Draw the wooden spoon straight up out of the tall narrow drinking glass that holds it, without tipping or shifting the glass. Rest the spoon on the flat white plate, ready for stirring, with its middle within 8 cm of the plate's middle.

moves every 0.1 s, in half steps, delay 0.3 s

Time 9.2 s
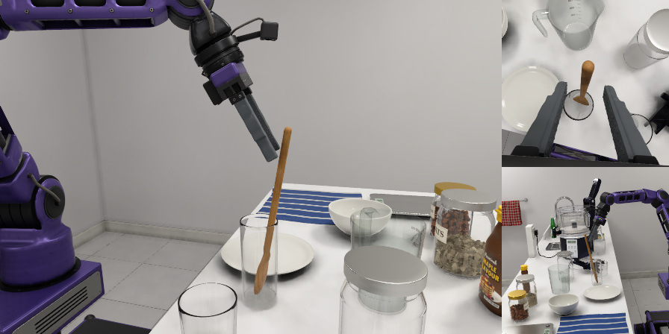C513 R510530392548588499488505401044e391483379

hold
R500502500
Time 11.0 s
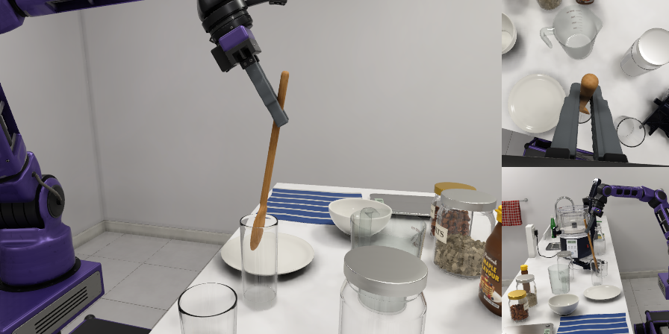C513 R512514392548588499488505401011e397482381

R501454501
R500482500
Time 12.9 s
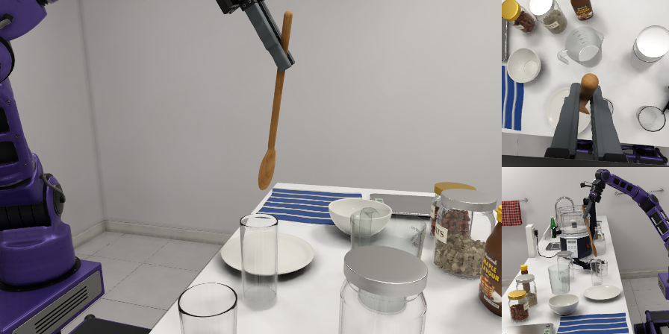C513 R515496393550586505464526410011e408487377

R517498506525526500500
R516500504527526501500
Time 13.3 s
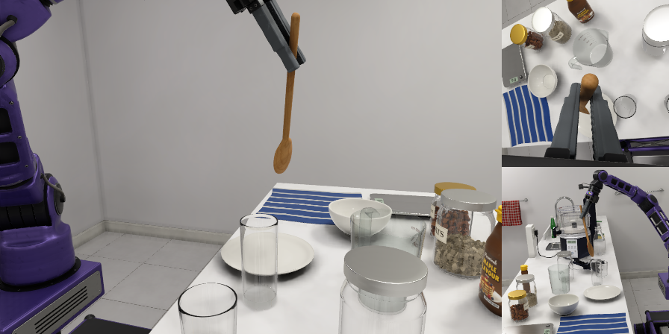C513 R518496394552585511447542427011e409487377

R507504510525526503500
R506510508525526503500
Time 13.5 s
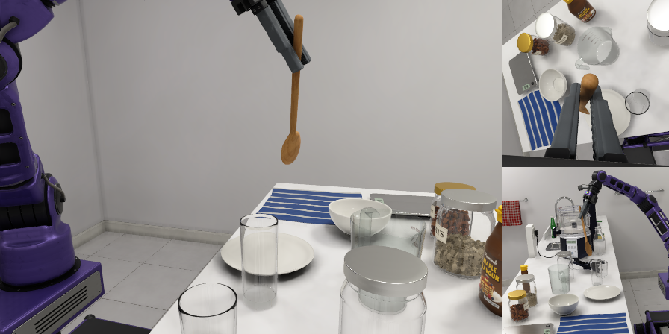C513 R520496394553584514439549437011e410487377

R501516510527526504500
R497524511527526504500
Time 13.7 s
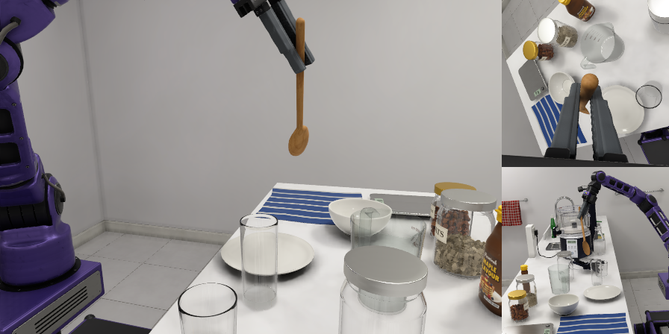C513 R521496395553583517433554449011e411487377

R494530511527526504500
R489534514527526507500
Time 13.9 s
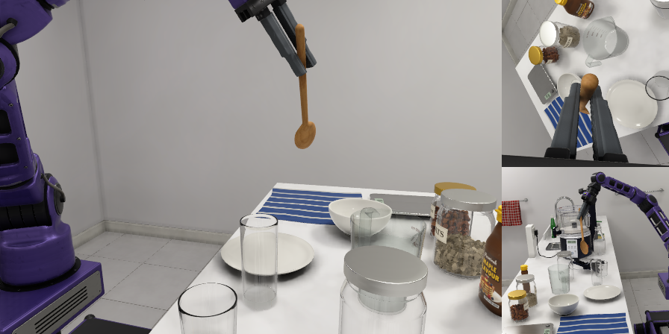C513 R522497396554582519428557462011e410487377

R483538514527524507500
R479544516527524507500
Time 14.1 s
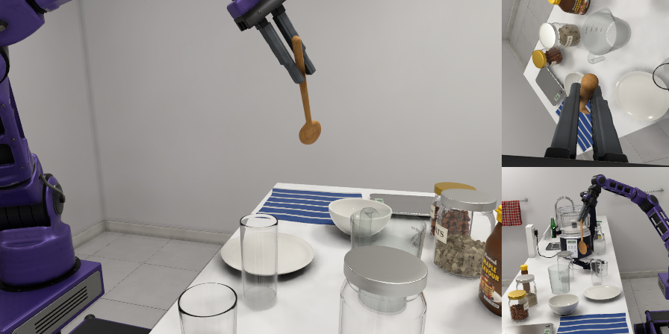C513 R521500398555580522423559475011e408488375

R473550516527524507500
R469552517527524507500
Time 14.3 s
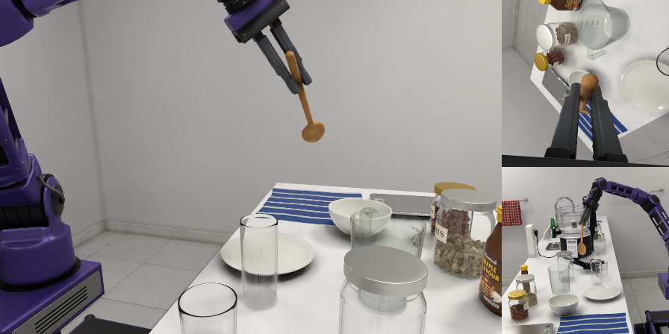C513 R520504399555580525420559489011e404488374

R465554518528524508500
R462558518527524510500
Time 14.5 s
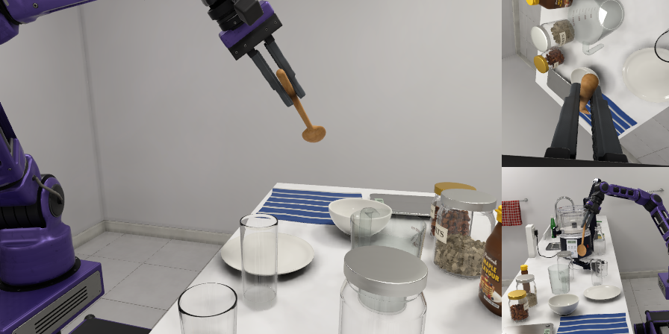C513 R518508400556578527418558500011e400488373

R460562520527524510500
R459564518527524510500
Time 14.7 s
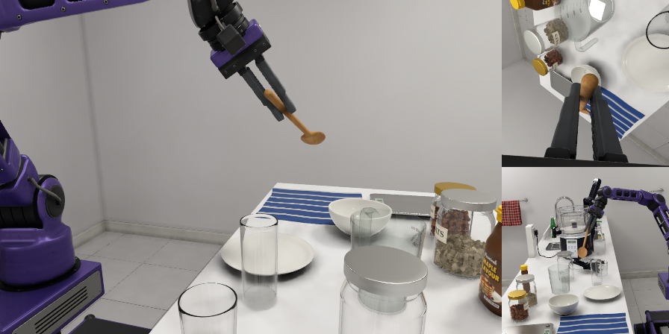C513 R514516403557577531418554517011e394488371

R456566518528522511500
R455566517528522511500
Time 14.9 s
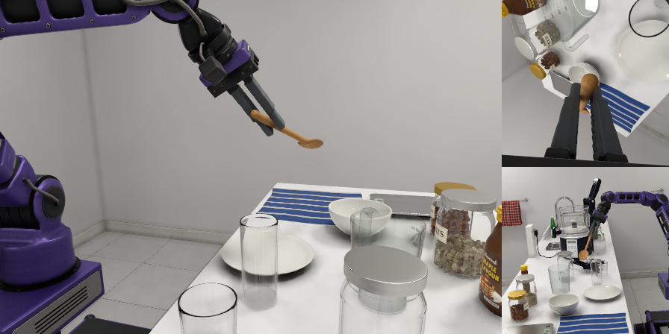C513 R509522405557575533418549530011e388488370

R455568517528522511500
R455568517528522511500
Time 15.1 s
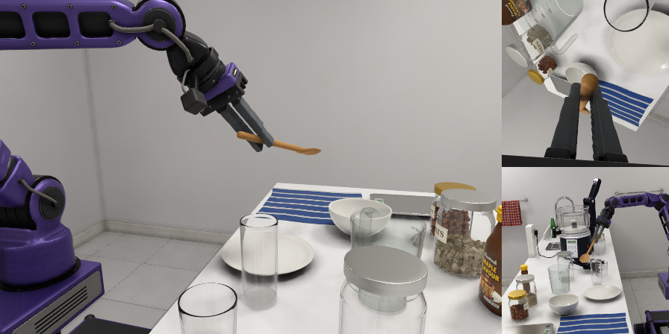C513 R505530407557574536420542542011e382489370

R458568517527522513500
R459570516527522513500
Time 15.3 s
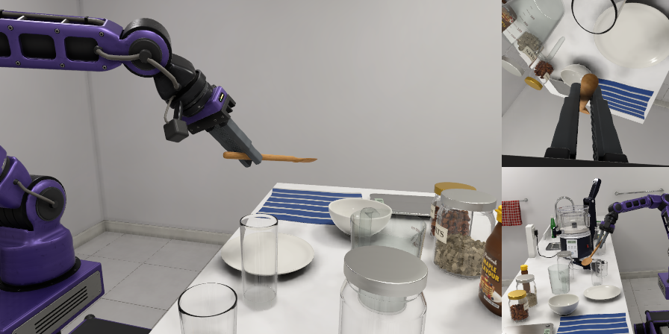C513 R500537409557572539422533553011e377490369

R460574514528520514500
R462582513527518513500
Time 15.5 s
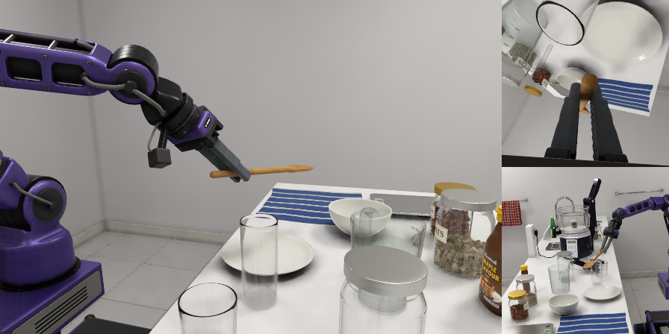C513 R495545411558570541426524563011e372492368

R469592511523516511500
R479598507514512508500
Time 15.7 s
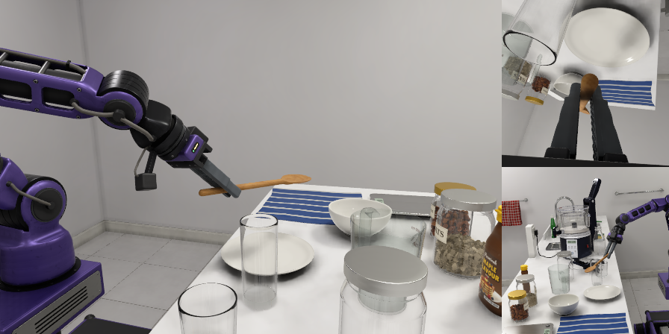C513 R490553412558569544431513571011e368493368

R490594504
R496580501501502501500
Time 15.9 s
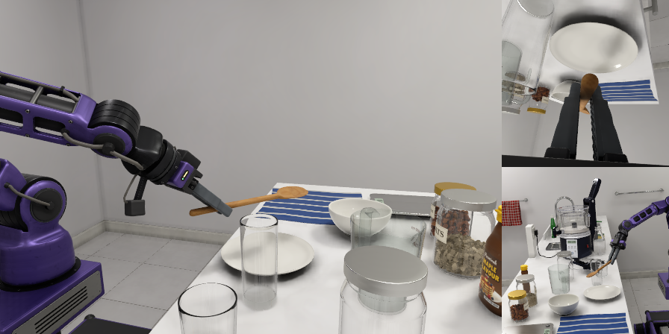C513 R487560413558567546434505575011e366495366

R499564499
R499548499
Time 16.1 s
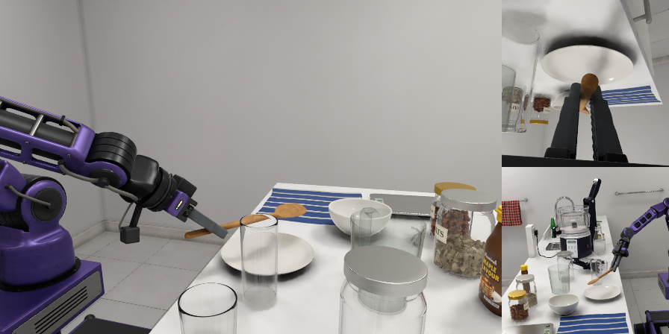C513 R485570414558566548438498578011e367497364

R500536500
R500528500
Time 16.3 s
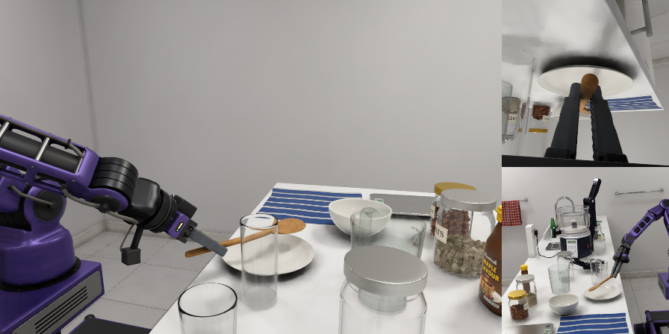C513 R484581414558566548439497579011e371500361

R500520500
hold
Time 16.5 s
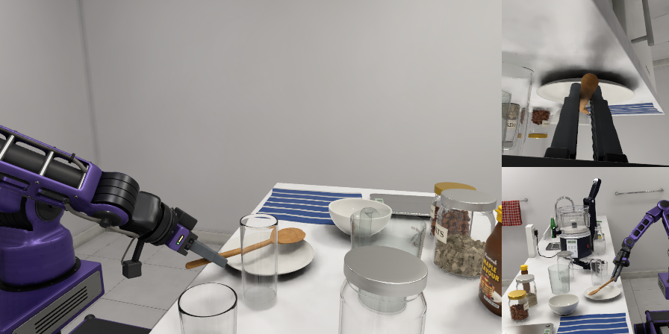C513 R484586414558566548439497579011e373501359

R500504500
R500502500497500503500
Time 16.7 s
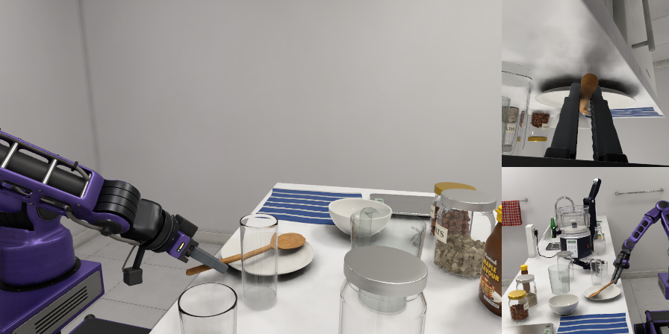C513 R484589415558566548439497579011e375502358

hold
hold
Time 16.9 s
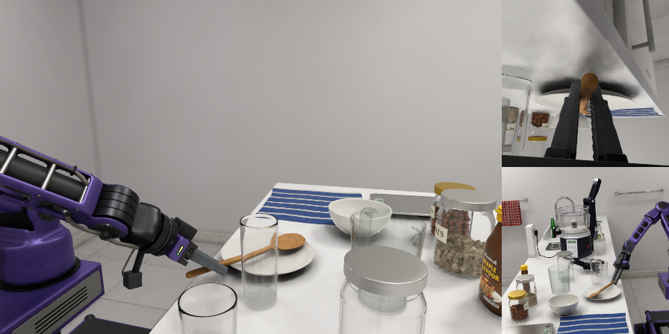C513 R484590415558565548439497579011e375503357

R500500500499500501527
hold
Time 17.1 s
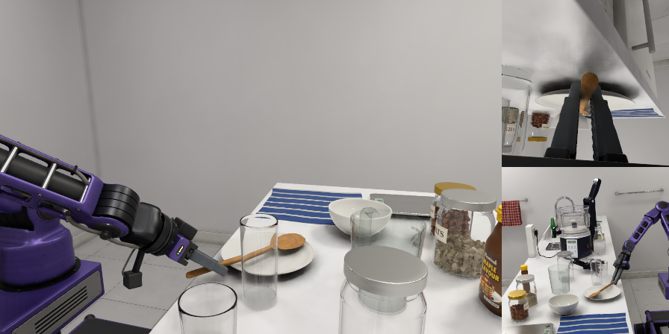C513 R484590414558566548439497579011e375503357

hold
hold
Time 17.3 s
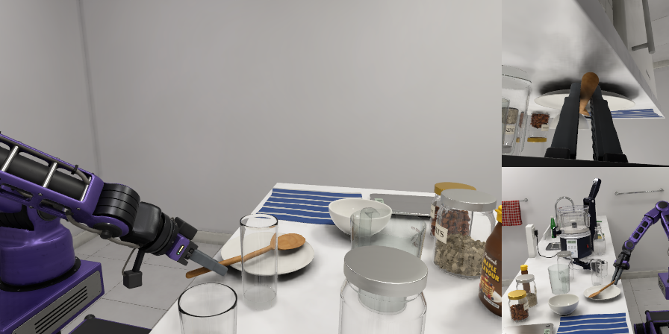C513 R484590415558566548439497579011e376502357

hold
hold
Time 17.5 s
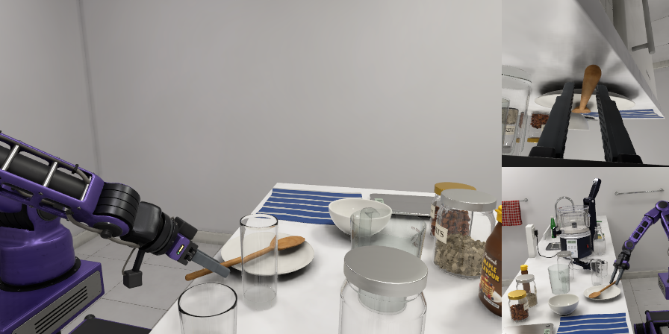C513 R484590415558566547439497579034e376502358

R499488499
R494460494
R489432492
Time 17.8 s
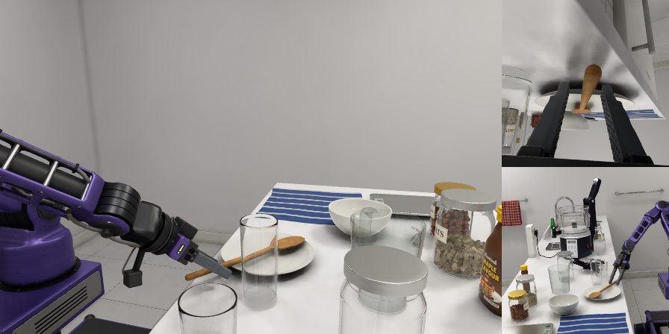C513 R484590415558567547439497579038e376502358

R487414490
R487408490
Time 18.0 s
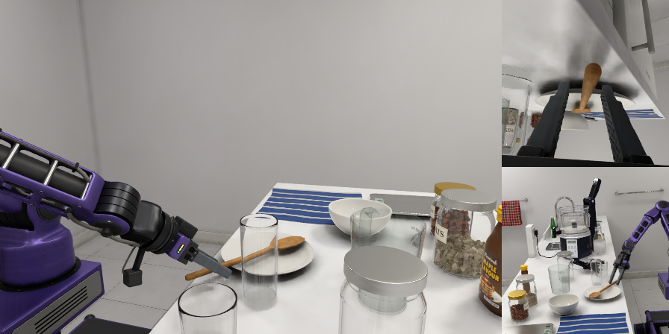C513 R484589414558567547439497579038e375502358

R489412492
R490430496
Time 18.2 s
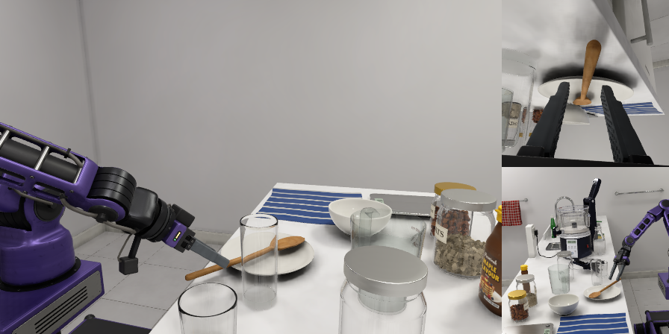C513 R483581413558567547439497579038e370500361

R496464499
R500492500
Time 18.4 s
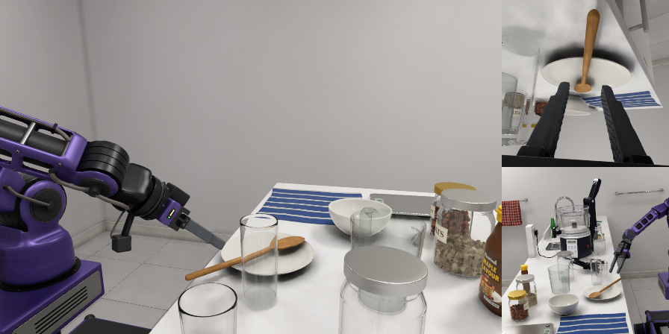C513 R482571412558567547439498579038e363498364

hold
hold
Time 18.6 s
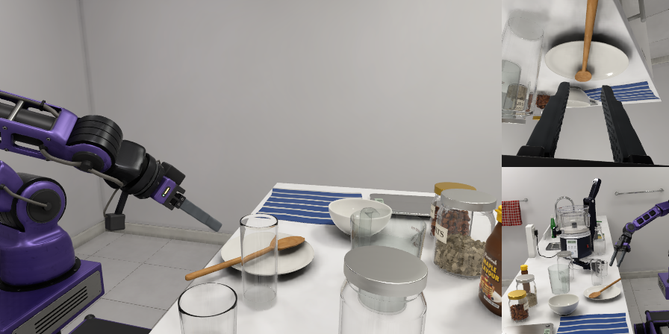C513 R480563412558567547439497579038e359497367

hold
hold
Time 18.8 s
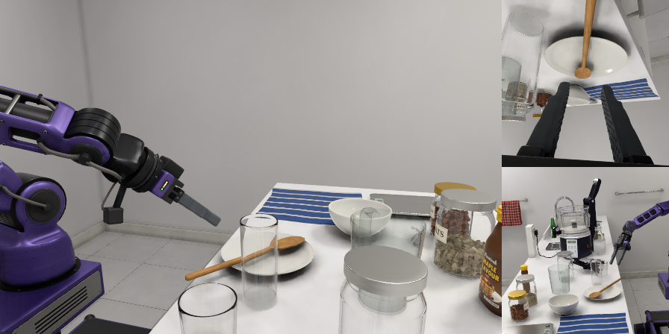C513 R480562412558567547439497579038e359497367

hold
hold
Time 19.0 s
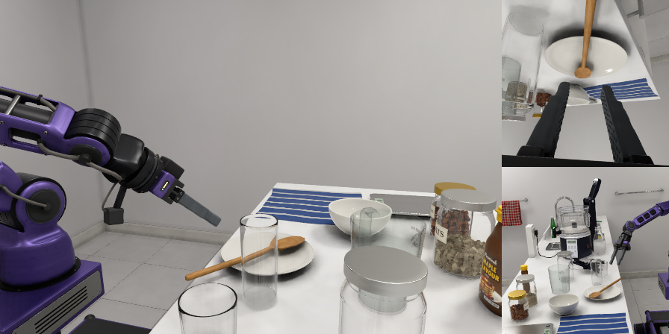C513 R480562412558567547439497579038e359497367

hold
hold
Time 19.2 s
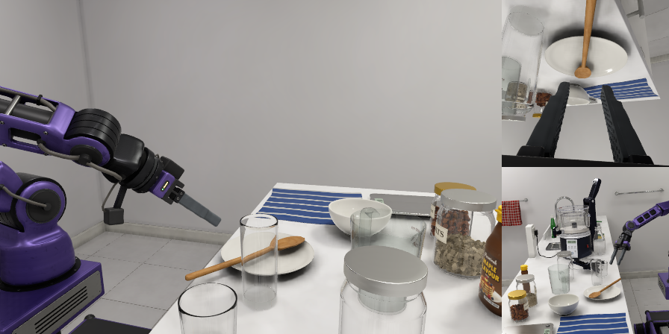C513 R480562412558567547439497579038e359497367

hold
hold
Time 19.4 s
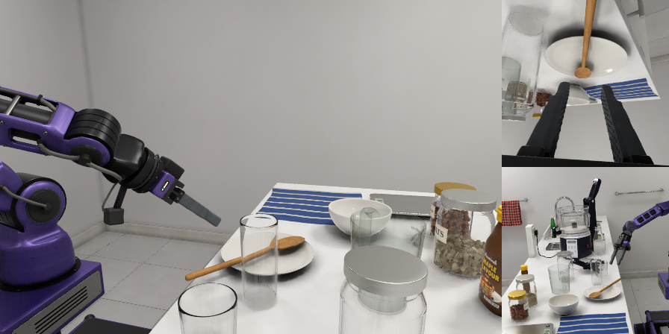C513 R480562412558567547439497579038e359497367

hold
hold
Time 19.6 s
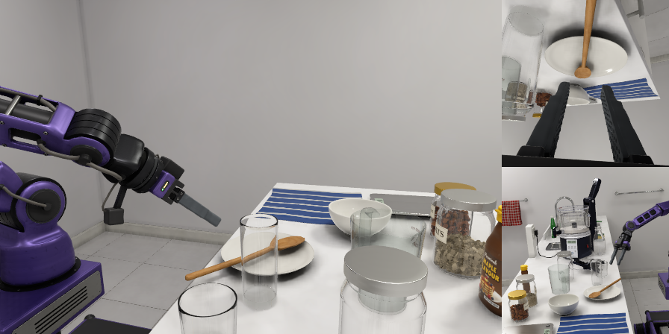C513 R480562412558567547439497579038e359497367

done
